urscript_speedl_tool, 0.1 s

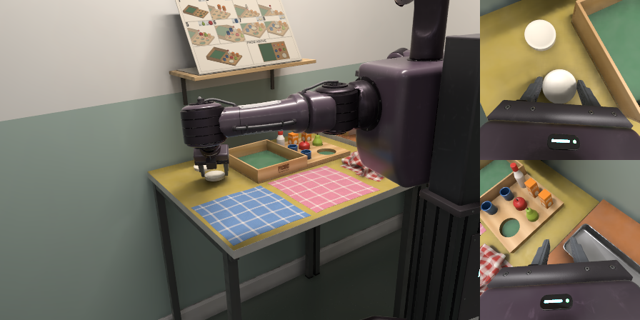R 424 422 1571, -63 76 12, 19 -1 98, 41. L -117 511 1250, 0 85 53, 100 0 -1, 69. Base. Camera 539, -2 35 94, 100 6 0

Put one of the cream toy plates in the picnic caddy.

speedl(in_tool([0.000, 0.000, 0.000, 0.00, 0.00, 0.00]), a=5) # right
rq_move(161) # right
speedl(in_tool([0.079, 0.029, -0.114, 0.00, 0.00, 0.00]), a=5) # left
rq_move(103) # left
set_base([0.000, 0.000, 0.00])
